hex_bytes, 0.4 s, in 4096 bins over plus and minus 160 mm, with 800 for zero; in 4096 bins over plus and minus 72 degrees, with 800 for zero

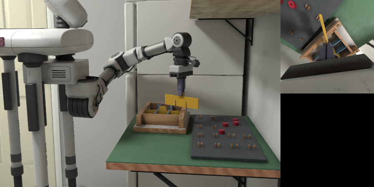R 174 263 1432, 0 100 0, -65 0 -76, 2. Base. Camera 1303, 0 18 98, 100 1 0

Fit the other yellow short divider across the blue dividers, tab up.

3715DF7F5801802549FEE800800800
